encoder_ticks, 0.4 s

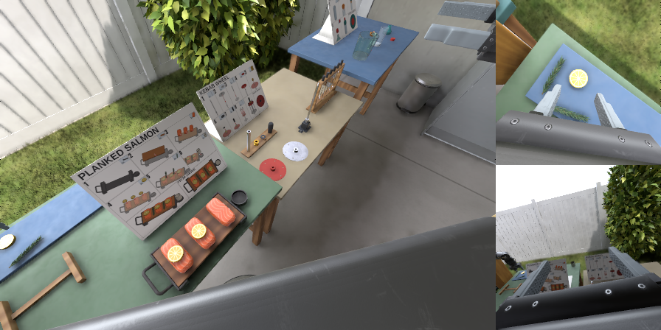R joints 7 66 51 121 -65 22 -90, 448 -441 583, 76 64 -7, 64 -77 3, 110. L joints 84 70 -121 73 -46 -12 -24, 460 712 92, 17 32 -93, 87 -50 -1, 63. Torso joints 899. Base. Camera 120 -16 724, 56 -13 -82, -22 -98 0
2131,2797,2632,3424,1306,2293,1028,110,3004,2848,673,2883,1524,1913,1773,63,899,0,0,2048

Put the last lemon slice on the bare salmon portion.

2130,2794,2634,3425,1305,2294,1025,110,2953,2803,666,2766,1585,1979,1745,63,901,0,0,2048
